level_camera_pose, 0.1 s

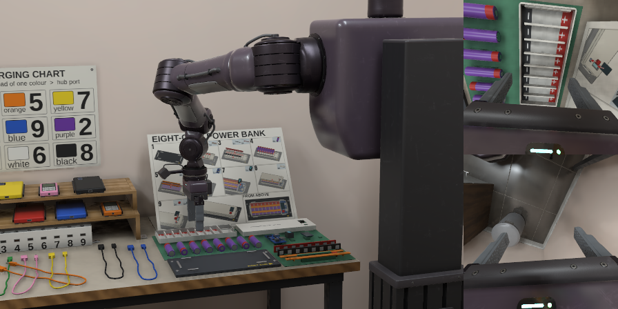R 498 402 2007, 0 100 0, -66 0 75, 110. L -107 529 1854, 0 100 0, -26 0 97, 94. Base. Camera 576, 0 18 98, 100 1 0
R624600752500600500434500575110 L473632713500600500474500597094 B500500500

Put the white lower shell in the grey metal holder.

R624601752 L473633714
